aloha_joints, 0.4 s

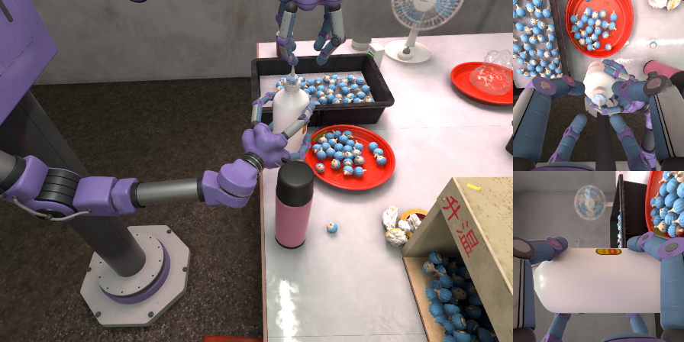R joints 17 -7 76 -117 65 -58, 727 23 176, 54 84 0, -59 38 -71, 128, tips 0 -75 179, 73 -2 179, -1 72 179, -71 2 179. L joints 82 -19 31 59 -150 -148, 755 25 371, 0 0 -100, 68 -73 0, 65, tips 0 42 179, 42 0 179, 0 -42 179, -42 0 179. Camera 646 -629 730, -2 65 -76, 100 -2 -4
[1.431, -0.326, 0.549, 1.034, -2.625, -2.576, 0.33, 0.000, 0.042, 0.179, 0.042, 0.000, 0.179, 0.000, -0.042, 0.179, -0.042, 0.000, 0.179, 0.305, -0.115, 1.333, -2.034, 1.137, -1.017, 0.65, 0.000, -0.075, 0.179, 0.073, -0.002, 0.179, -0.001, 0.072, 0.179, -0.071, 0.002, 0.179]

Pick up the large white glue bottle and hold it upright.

[1.431, -0.326, 0.548, 1.036, -2.627, -2.575, 0.33, 0.000, 0.042, 0.179, 0.042, 0.000, 0.179, 0.000, -0.042, 0.179, -0.042, 0.000, 0.179, 0.334, -0.136, 1.306, -2.037, 1.032, -0.972, 0.58, 0.000, -0.062, 0.178, 0.053, 0.011, 0.176, 0.013, 0.055, 0.176, -0.054, -0.012, 0.176]
